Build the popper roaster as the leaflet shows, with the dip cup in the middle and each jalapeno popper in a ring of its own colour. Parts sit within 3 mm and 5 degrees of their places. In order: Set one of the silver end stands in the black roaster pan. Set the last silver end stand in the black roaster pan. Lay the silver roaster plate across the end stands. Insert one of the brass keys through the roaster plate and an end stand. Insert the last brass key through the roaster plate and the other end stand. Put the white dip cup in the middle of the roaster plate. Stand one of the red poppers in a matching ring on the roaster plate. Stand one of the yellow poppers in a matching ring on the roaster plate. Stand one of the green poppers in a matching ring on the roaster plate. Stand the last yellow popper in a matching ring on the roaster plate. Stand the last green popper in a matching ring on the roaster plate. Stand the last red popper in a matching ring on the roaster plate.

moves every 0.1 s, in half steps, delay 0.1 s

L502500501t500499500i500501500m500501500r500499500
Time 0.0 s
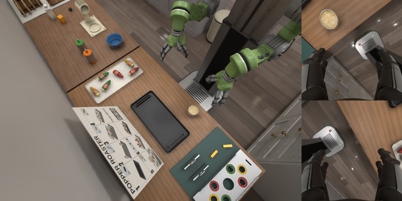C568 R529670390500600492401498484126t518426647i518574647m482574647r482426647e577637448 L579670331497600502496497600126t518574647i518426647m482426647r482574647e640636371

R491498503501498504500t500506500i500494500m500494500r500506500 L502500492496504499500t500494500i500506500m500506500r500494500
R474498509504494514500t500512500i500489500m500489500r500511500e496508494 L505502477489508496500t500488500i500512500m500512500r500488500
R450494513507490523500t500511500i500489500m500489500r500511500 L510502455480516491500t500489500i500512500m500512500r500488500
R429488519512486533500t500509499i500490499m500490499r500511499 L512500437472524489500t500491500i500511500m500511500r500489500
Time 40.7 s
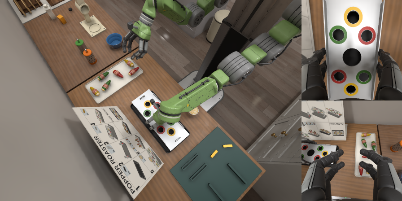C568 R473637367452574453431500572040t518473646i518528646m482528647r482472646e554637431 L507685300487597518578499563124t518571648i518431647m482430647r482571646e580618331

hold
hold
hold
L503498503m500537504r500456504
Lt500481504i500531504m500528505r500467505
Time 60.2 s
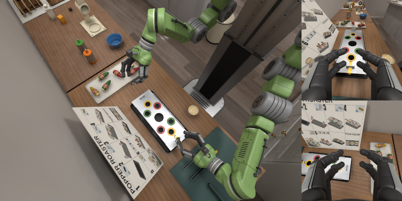C568 R473637332454574451426500568040t518473646i518528646m482528647r482472646e552636402 L533666270439545565574501568027t518522647i518478647m482478647r482521646e609628295

B503445546
B504441549
B504439551
B504440551
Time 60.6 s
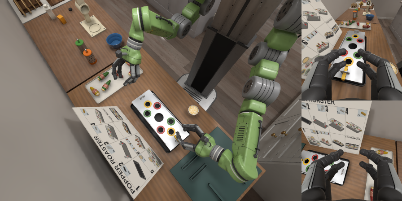C568 R465637330462574445418500557040t518473646i518528647m482528647r482472646e534636409 L533666277431545556563501578027t518522647i518478647m482478647r482521646e605628311

B504442549
B503446545
B502453539
B502461533
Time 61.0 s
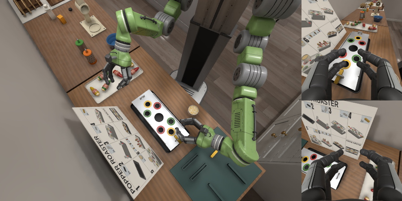C568 R456638326471574440410500544040t518473646i518528647m482528647r482472646e514636414 L532666283423546545551501586027t518522647i518478647m482478647r482521646e599628328

B502471525
B501481516
B500492507
hold
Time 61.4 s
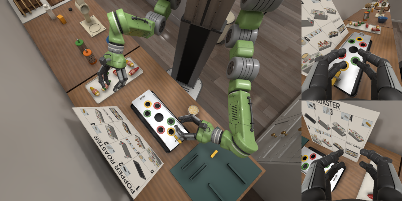C568 R453638323475574438408500538040t518473646i518528646m482528647r482472646e503636415 L531666286421546540546501589027t518522647i518478647m482478647r482521646e594628336

hold
hold
hold
hold
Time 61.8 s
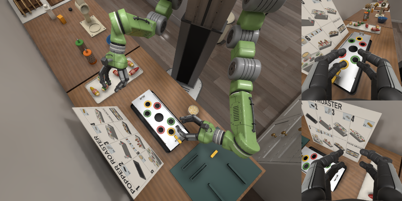C568 R455637323475574438407500538040t518473646i518528647m482528647r482472646e503636415 L532666285420545540545501589027t518522647i518478647m482478647r482521646e594628336

L505498497500492500500
L518498489500484500500
L531498483500476500500
L539498477500470500500
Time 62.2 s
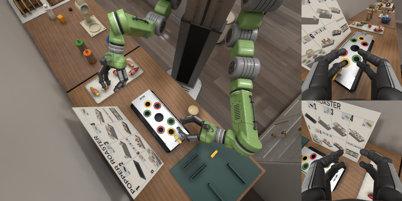C568 R454637323475574438407500538040t518473646i518528646m482528647r482472646e503636415 L534666283417545533538501593027t518522647i518478647m482478647r482521646e596629338

L541498475500466500500
L540498473500464500500
L538498472500466500500
L538498474500466500500
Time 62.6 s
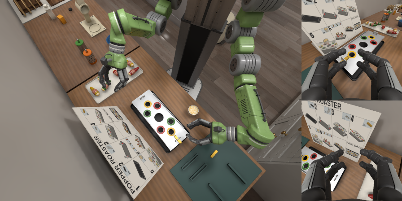C568 R454637323475574438407500538040t518473646i518528646m482528647r482472646e503636415 L543666276412546511513501599027t518522647i518478647m482478647r482521646e601634346

L538498474500464500500
L538498474499464502500
L538498474499466502500
L538500474500466500500
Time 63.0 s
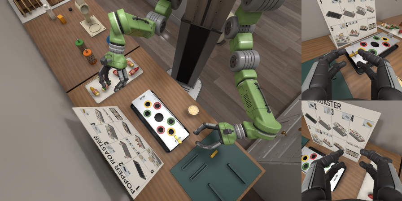C568 R454637323475574438407500538040t518473646i518528646m482528647r482472646e503636415 L551666269412545488486500599027t518522647i518478647m482478647r482521646e604637354

L538502472500464500500
L538506472500464500500
L539514470500466500500
L541526469498466499500
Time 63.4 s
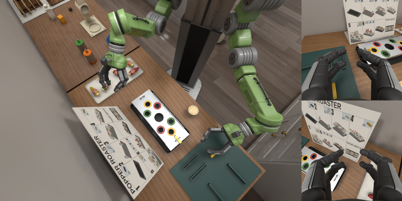C568 R454637323475574438407500538040t518473646i518528646m482528647r482472646e503636415 L560667262418545465461500592027t518522647i518478647m482478647r482521646e605640360

L544542468498466499500
L541556469500466500500
L536556474500472500500
L528550479500480500500
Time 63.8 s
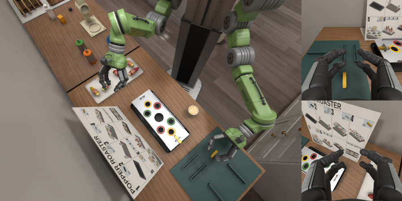C568 R454637323475574438407500538040t518473646i518528646m482528647r482472646e503636415 L568675255428545448442500581027t518522647i518478647m482478647r482521646e606644364

L519538487500486500500
L511524493501492498500
L504508499
hold
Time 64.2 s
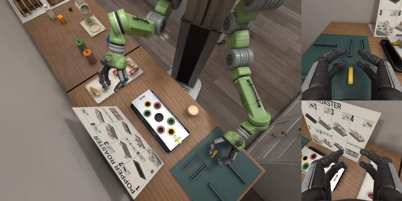C568 R454637323475574438407500538040t518473646i518528647m482528647r482472646e503636415 L573684251434546441433500574027t518522647i518478647m482478647r482521646e606647365

hold
L499498502
hold
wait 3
L502512501
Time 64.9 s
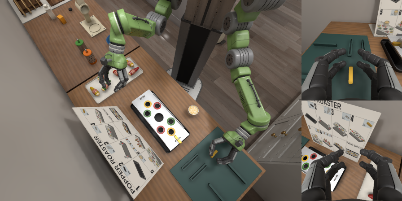C568 R454637323475574438407500538040t518473646i518528646m482528647r482472646e503636415 L573684251434546440433500574027t518522647i518478647m482478647r482521646e606647365

L502526501499500502500
L502532501
L502530501t500497500i500503500m500503500r500498500
L501522503t500495500i500505500m500505500r500496500
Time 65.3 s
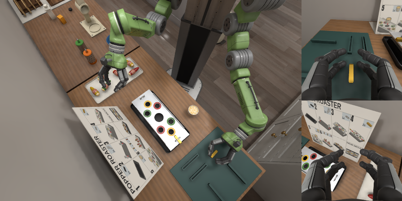C568 R454637323475574438407500538040t518473646i518528647m482528647r482472646e503636415 L573690250434545440433500574027t518522647i518478647m482478647r482521646e606648364

L501516504t500495500i500505500m500505500r500496500
L501508503t500495500i500505500m500506500r500496500
Lt500495500i500505500m500506500r500496500
Lt500495500i500505500m500506500r500496500
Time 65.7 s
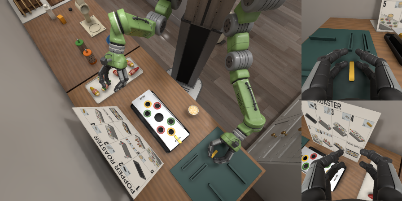C568 R454637323475574438407500538040t518473646i518528646m482528647r482472646e503636415 L574693251434545440433500574015t518515647i518484647m482484647r482517646e606649363

Lt500495500i500505500m500506500r500495500
Lt500495500i500505500m500506499r500495500
Lt500495500i500505500m500504499r500498500
Lt500495500i500506500m500501499r500501500
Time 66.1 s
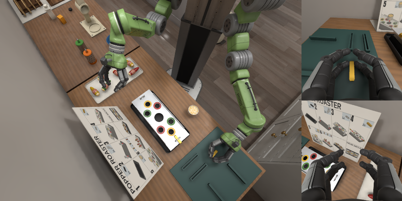C568 R454637323475574438407500538040t518473646i518528647m482528647r482472646e503636415 L574693251434545440433500574003t518509647i518490647m482488647r482513647e606649363

Lt500499500i500501499m500503499r500498499
Lt500497498i500506497m500509497r500491497
Lt500492495i500514493m500517493r500483493
Lt500486493i500521489m500524488r500476489
Lt500493496i500512494m500516493r500485494
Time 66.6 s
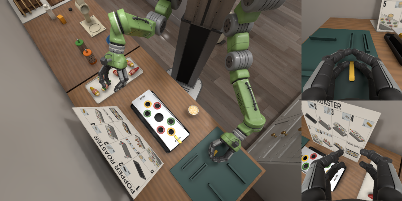C568 R454637323475574438407500538040t518473646i518528647m482528647r482472646e503636415 L574693251434545440433500574000t518506646i518494646m482489647r482512647e606649363

Lt500500499i500501499m500506497r500495498
hold
Li500501499
Lm500507498
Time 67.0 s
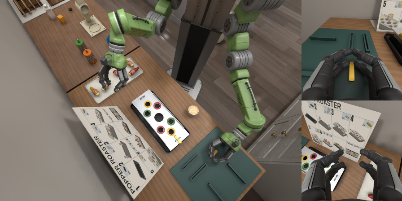C568 R454637323475574438407500538040t518473646i518528647m482528647r482472646e503636415 L574693251434545440433500574000t518507645i518494646m482489647r482512647e606649363

Lt500499500
L499496502
L499480504
L496456505t500498499
L488432513498506499500
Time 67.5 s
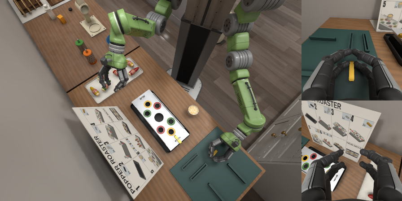C568 R454637323475574438407500538040t518473646i518528646m482528647r482472646e503636415 L574692251434545440433500574000t518507646i518493645m482488647r482513647e606649364

L476416524498512499500i500503499
L464412535500516500500
L453416542500522500500t500498500
L439438554499530502500
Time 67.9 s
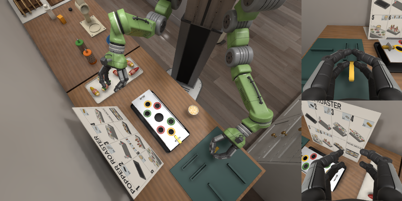C568 R454637323475574438407500538040t518473646i518528647m482528647r482472646e503636415 L569675255430545445438501579000t518507645i518493645m482488647r482513647e605645367

L429464563501534503500
L423484570502538501500
L421494571500538500500
L420500573500538500500
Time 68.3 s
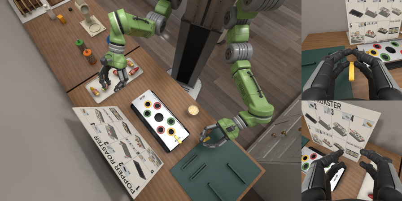C568 R454637323475574438407500538040t518473646i518528647m482528647r482472646e503636415 L554666269419545463458500591000t518507646i518493646m482488647r482513647e603642369

L418498572499538502500
L418498572499540502500
L420500573500540500500
L418500572500538500500
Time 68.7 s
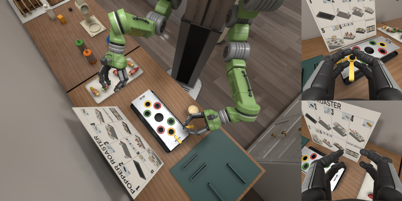C568 R454637323475574438407500538040t518473646i518528647m482528647r482472646e503636415 L536666285412545486485500599000t518507646i518493646m482488647r482513647e600642370

L418500572502538501500
L418500572502538501500
L418498572500538500500
L418498572500538500500
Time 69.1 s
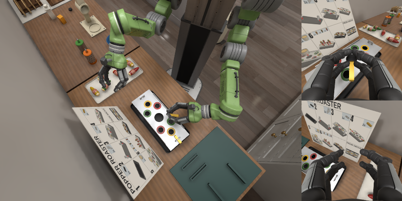C568 R454637323475574438407500538040t518473646i518528647m482528647r482472646e503636415 L518666301412546511513500599000t518507646i518493646m482488647r482513647e596641367

L418500572500538500500
L418500572501538503500
L418498572501538503500
L419498571500536500500
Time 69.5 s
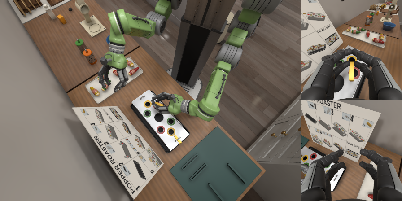C568 R454637323475574438407500538040t518473646i518528647m482528647r482472646e503636415 L500667317418545536540500592000t518507646i518493646m482488647r482513647e588639362

L419500571500536500500
L419502571500536500500
L424506568500536500500
L444524551500532500500
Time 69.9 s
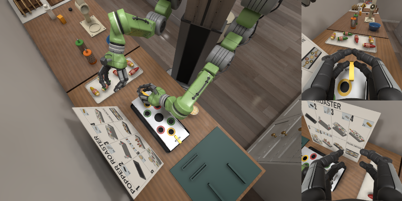C568 R454637323475574438407500538040t518473646i518528647m482528647r482472646e503636415 L482667333432545557564500577000t518507646i518493646m482488647r482513647e575636356

L466542529500524500500
L486540512499514502500
L499526504497506501500
L504512499
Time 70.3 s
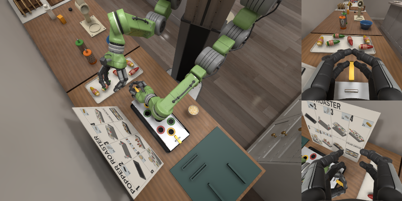C568 R453637323475574438407500538040t518473646i518528647m482528647r482472646e503636415 L473674341444545569577499563000t518507646i518493646m482488647r482513647e563633351

L504502501500500500500
hold
hold
hold
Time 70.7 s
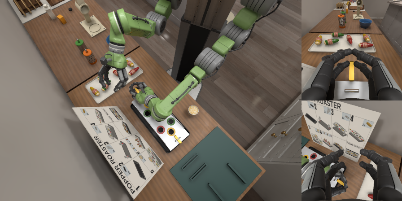C568 R454637323475574438407500538040t518473646i518528647m482528647r482472646e503636415 L473676341444545570578500562000t518507646i518493646m482488647r482513647e562633350

hold
L504498499
L504498499
hold
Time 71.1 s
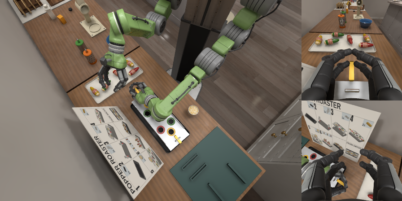C568 R454637323475574438407500538040t518473646i518528646m482528647r482472646e503636415 L473676341444545570578500563000t518507646i518493646m482488647r482513647e563633350

hold
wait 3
L504500501
L504506499
L504510499
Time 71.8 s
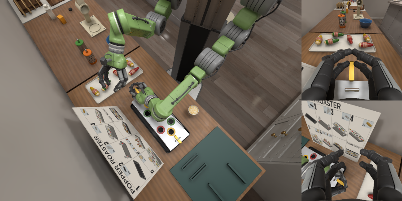C568 R454637323475574438407500538040t518473646i518528647m482528647r482472646e503636415 L473676340444545570578500563000t518507646i518493646m482488647r482513647e563633350

L504508499501500498500
L504508499
L504508499
L505508497
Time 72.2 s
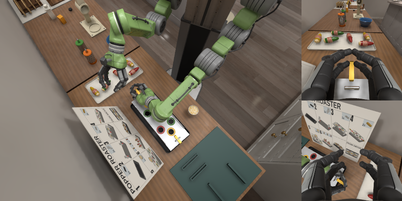C568 R454637323475574438407500538040t518473646i518528646m482528647r482472646e503636415 L474679340445545570578499563000t518507646i518493646m482488647r482513647e562633350

L508508496
L508506496
L508506494
L508504494
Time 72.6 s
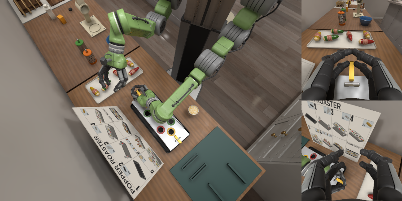C568 R454637323475574438407500538040t518473646i518528647m482528647r482472646e503636415 L475681339445545570578499563000t518507646i518493646m482488647r482513647e562634349

L510500495501500498500
L511498493
L509498492
L509498492
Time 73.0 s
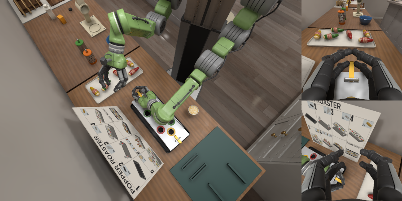C568 R454637323475574438407500538040t518473646i518528647m482528647r482472646e503636415 L476681338445545570578498563000t518507646i518493646m482488647r482513647e563633348

L509500492
L511500493
L511498493
L511498493
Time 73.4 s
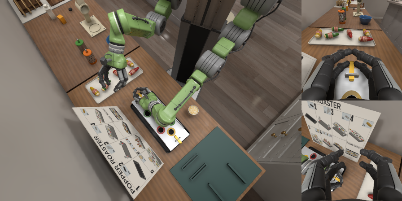C568 R454637323475574438407500538040t518473646i518528647m482528647r482472646e503636415 L478681335445545570578498563000t518507646i518493646m482488647r482513647e563633346

L509500492
L509500492
Le503506497
L504500499
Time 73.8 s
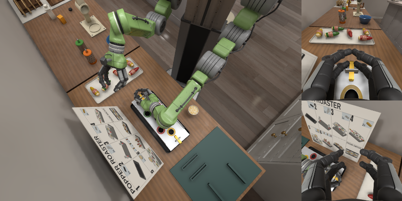C568 R454637323475574438407500538040t518473646i518528647m482528647r482472646e503636415 L480681333445545570578498563000t518507646i518493646m482488647r482513647e563632345

hold
hold
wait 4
Lt500500499i500501499m500505497r500495498
Lt500506500i500495500m500499499r500501499
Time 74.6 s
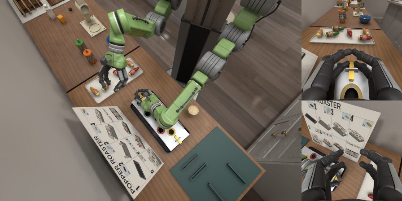C568 R454637323475574438407500538040t518473646i518528646m482528647r482472646e503636415 L480681333445545570578498563000t518507646i518493646m482489647r482513647e564633345

Lt500512501i500488501m500492500r500507500
Lt500513501i500486501m500491500r500508500
L502498501m500490500r500508500
Lm500491500r500504500
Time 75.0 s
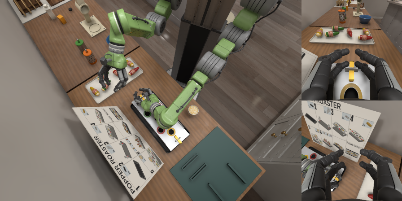C568 R454637323475574438407500538040t518473646i518528646m482528647r482472646e503636415 L480681333445545570578498563012t518515647i518486646m482486646r482516646e564633345

Lm500493500
Lm500495501
Lm500496501
hold
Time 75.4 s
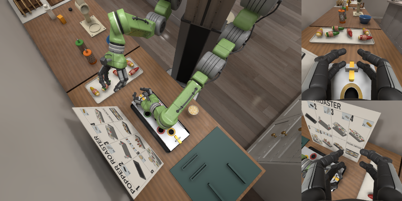C568 R454637323475574438407500538040t518473646i518528647m482528647r482472646e503636415 L480681333445546570578498563026t518521647i518479646m482477646r482521646e564633345

Lm500498501
Lm500499501
hold
Re501490503 L501488503m500501500e500484500
L503466503500498500500
L510458501500490500500t500506500i500494500m500496500r500506500
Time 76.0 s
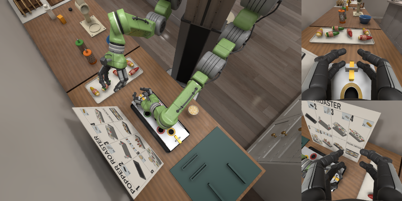C568 R454637323475574438407500538040t518473646i518528647m482528647r482472646e503636415 L480681333445546570578498563026t518521647i518479646m482476647r482521646e564632345

L524470497499478496500t500512500i500489500m500491500r500511500
L531478495499468496500t500516500i500484500m500486500r500516500
L535488495499464496500t500517500i500482500m500483499r500518500
L535496495499464496500t500513500i500486500m500486499r500515500
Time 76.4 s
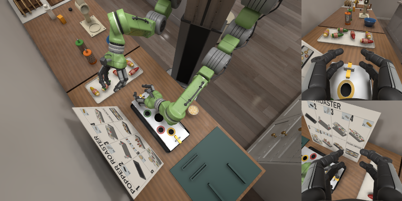C568 R454637323475574438407500538040t518473646i518528647m482528647r482472646e503635416 L483674332436548560567497574047t518532647i518469647m482468647r482531646e573634353

L533498496499464496500i500491500r500509500
L531498495500464494500m500496500
L531498495500464494500
L533498496499464496500
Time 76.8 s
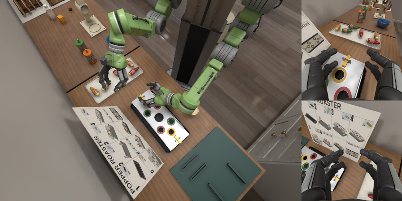C568 R454637323475574438407500538040t518473646i518528646m482528647r482472646e503635416 L490673330424551540544495590073t518545647i518455647m482455646r482545646e585639366

L533498496499462496500
L533498496500462494500
L531500495500464494500
L531500495497464495500
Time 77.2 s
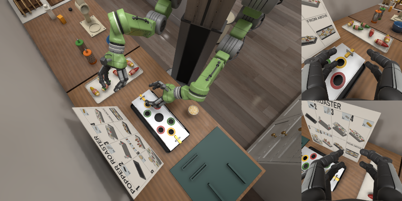C568 R454637323475574438407500538040t518473646i518528647m482528647r482472646e503635416 L497673328418555517516494598074t518545647i518455647m482455646r482545646e595641379

L531498495497464495500
L531498495500464494500
L529500495500464494500
L529500495498462493500
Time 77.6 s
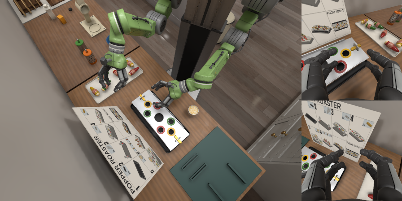C568 R454637323475574438407500538040t518473646i518528647m482528647r482472646e503635415 L503673326419558497492495600074t518545647i518455647m482455646r482545646e603640390

L530498497498462493500
L530498497498464493500
L529500495497464495500
L534500492499462496500
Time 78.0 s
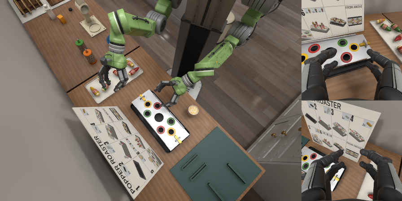C568 R454637323475574438407500538040t518473646i518528646m482528647r482472646e503635415 L510673323427563471461497592074t518545647i518455647m482455646r482545646e609638397

L541498490500462494500
L548498488500464494500
L555498486502462494500
L564500483502462494500
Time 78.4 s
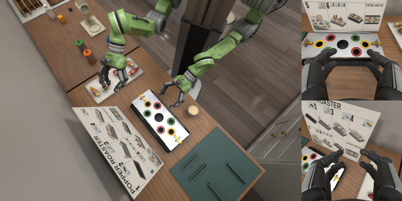C568 R454637323475574438407500538040t518473646i518528646m482528647r482472646e503635415 L519673320441565453437499578074t518545647i518455647m482455646r482545646e615637400

L574500479504462495500
L581506476503462497500
L588514474504462495500
L583522476504466495500
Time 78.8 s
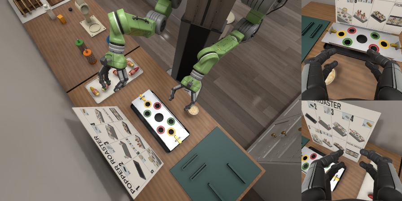C568 R454637323475574438407500538040t518473646i518528647m482528647r482472646e503635415 L535673315458568440418499557074t518545647i518455647m482455646r482545646e619640404

L574526479503472497500
L558524483503480497500
L537518489503488499500
L518510495501494498500
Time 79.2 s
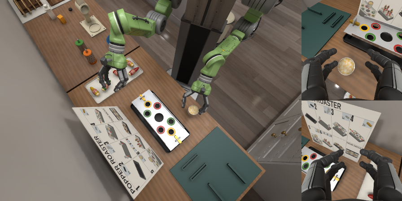C568 R454637323475574438407500538040t518473646i518528646m482528647r482472646e503635415 L552678310472570434408500539074t518545647i518455647m482455646r482545646e620642409

L508504501
hold
hold
hold
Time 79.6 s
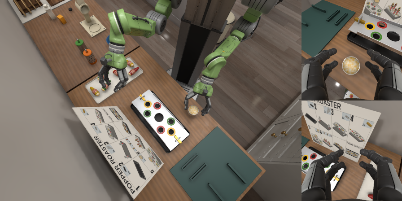C568 R454637323475574438407500538040t518473646i518528646m482528647r482472646e503635415 L554680309475571434407501536074t518545647i518455647m482455646r482545646e619642410

hold
hold
L499500502
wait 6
L502510501
L504522501499498502500
L504530501
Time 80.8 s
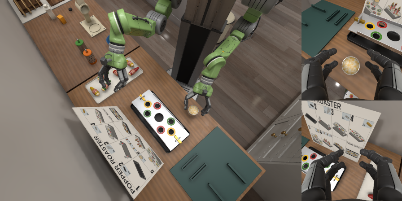C568 R454637323475574438407500538040t518473646i518528647m482528647r482472646e503635415 L554681309475571434407501536074t518545647i518455647m482455646r482545646e619642409

L502532501t500497500i500503500m500503500r500497500
L502524501t500492500i500508500m500509500r500491500
L502514501t500488500i500512500m500512500r500488500
L501506503t500488500i500512500m500512500r500488500
